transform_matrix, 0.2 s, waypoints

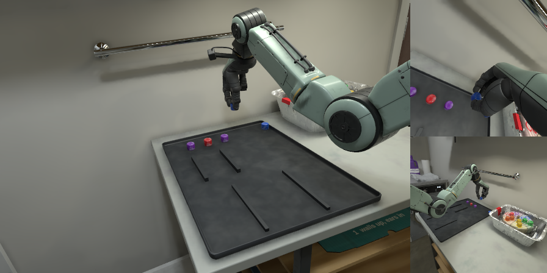R 697 364 124, 0 0 -100, 98 17 0, 18, tips 20 37 148, 31 74 149, 8 75 149, -13 51 68. Camera -122 405 386, 91 7 -41, 3 -99 -10
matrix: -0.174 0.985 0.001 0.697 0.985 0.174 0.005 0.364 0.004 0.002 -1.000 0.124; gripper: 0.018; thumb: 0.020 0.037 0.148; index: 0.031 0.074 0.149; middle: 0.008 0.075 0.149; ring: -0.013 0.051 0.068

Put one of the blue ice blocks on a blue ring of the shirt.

matrix: -0.170 0.985 0.000 0.762 0.985 0.170 0.005 0.225 0.005 0.001 -1.000 0.144; gripper: 0.003; thumb: 0.020 0.042 0.147; index: 0.030 0.071 0.149; middle: 0.008 0.072 0.148; ring: -0.013 0.050 0.069
